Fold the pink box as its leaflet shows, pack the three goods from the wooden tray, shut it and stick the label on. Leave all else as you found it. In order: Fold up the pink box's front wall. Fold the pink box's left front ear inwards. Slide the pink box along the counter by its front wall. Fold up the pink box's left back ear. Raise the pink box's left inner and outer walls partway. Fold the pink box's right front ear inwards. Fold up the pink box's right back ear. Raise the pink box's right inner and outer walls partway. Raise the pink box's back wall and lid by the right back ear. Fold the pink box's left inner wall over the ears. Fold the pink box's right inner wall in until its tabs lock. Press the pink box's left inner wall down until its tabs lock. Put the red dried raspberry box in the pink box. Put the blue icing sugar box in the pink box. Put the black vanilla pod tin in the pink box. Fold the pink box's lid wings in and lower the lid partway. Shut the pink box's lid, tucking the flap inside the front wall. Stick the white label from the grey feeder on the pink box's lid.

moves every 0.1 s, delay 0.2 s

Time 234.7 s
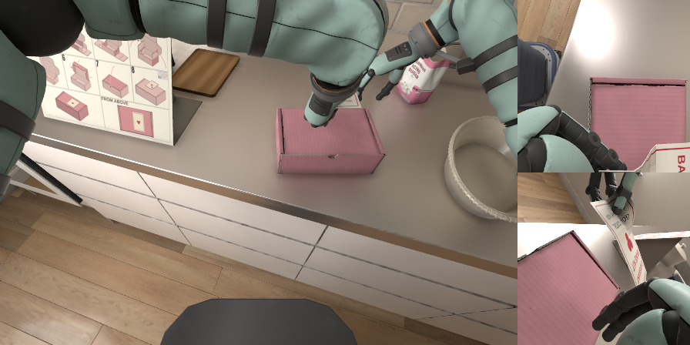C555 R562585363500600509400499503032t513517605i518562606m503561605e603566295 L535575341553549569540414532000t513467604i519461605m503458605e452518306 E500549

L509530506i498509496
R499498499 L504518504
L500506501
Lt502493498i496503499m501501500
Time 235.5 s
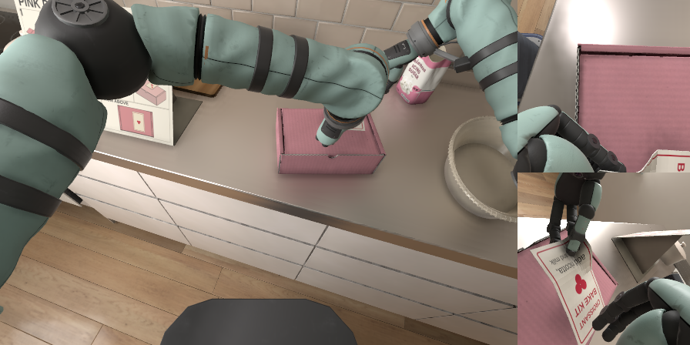C555 R562584364500599510400500503032t513517605i518562606m503561605e602565296 L542589344553550569540414532000t512467604i518461604m504457605e462530307 E500549

R498498499
Lt505491497
hold
hold
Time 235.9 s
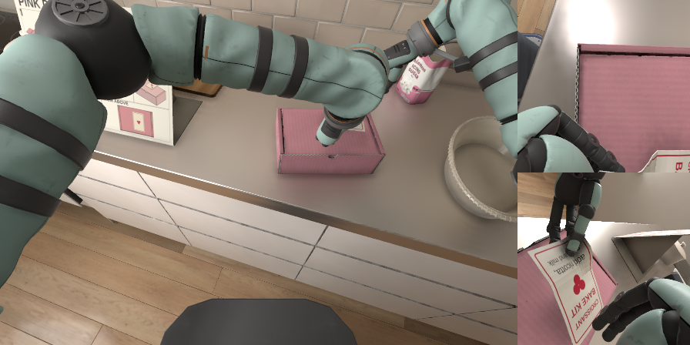C555 R562584364500599510400500503032t513517605i518562606m503561605e601565296 L542589344553550569540414532000t512468604i517461604m503458605e462530307 E500549

R495500499 L499502499498493500500
R492501499 L499506499496487500500
R491502499 L499508499495491500500
R491502499 L499508499495497500500
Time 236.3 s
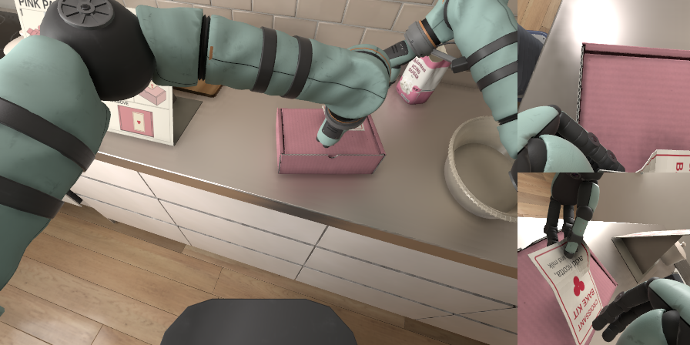C555 R561585364500599510400500503032t513517605i518562606m503561605e601566296 L542590344547552571537415537000t512467604i517461604m503458605e463530307 E500549

R491502498 L498507499495499500500
R491502498 L498506499494500500500
R491502499 L499506498493500500500
R491502499 L499505498493500500500
